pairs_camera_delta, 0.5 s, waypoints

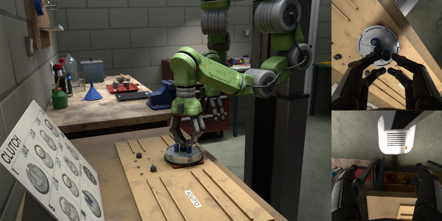R 212 20 1336, 4 96 26, 38 23 -90, 126, tips 18 -74 147, 18 74 147, -18 74 147, -18 -74 147. L 69 99 919, 4 96 26, 88 9 -46, 20, tips 18 18 147, 18 -18 147, -18 -8 144, -18 10 144. Base. Camera 430, -4 -96 -26

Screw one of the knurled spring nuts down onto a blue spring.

L: position x=+5 y=+1 z=-2 rotation rx=-0.7 ry=-17.5 rz=-4.8 grip=+4 thumb thumb_x=+0 thumb_y=+3 thumb_z=+0 index index_x=+0 index_y=-2 index_z=+0 middle middle_x=+0 middle_y=-11 middle_z=+2 ring ring_x=+0 ring_y=+10 ring_z=+2 | base forward=+0 left=+0 turn_left=+0.0
